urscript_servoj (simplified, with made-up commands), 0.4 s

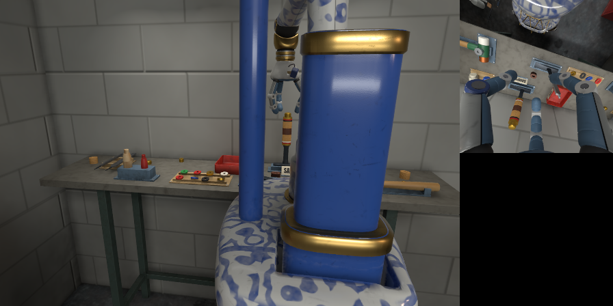R joints 11 -8 26 118 3 69 -64, 357 92 293, 0 -1 -100, 21 98 -1, 58, tips 0 -44 147, 29 17 147, -29 17 147. Torso joints 527. Base. Camera -646 91 431, 94 17 -28, 17 -98 -1
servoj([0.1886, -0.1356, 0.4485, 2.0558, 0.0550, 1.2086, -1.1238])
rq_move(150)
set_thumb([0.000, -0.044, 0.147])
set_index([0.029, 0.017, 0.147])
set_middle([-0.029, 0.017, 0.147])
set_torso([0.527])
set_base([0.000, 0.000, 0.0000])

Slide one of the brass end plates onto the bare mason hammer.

servoj([0.0495, 0.0968, 0.6037, 1.8354, -0.0624, 1.2202, -0.7212])
rq_move(212)
set_thumb([0.000, -0.025, 0.143])
set_index([0.009, 0.005, 0.139])
set_middle([-0.009, 0.005, 0.139])
set_base([0.000, 0.000, 0.0001])
